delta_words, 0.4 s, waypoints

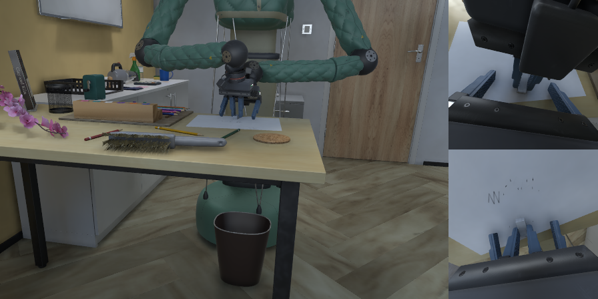R 51 200 1181, 8 97 23, -94 -1 35, 16. L 52 203 1184, -27 66 -70, -94 0 35, 110. Base. Camera 958, 1 27 96, 100 -2 0

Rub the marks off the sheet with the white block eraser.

R right 2 down 1 near 1 tipaway 0 close 16 L right 2 down 14 tipaway 1 tipright 1 open 1
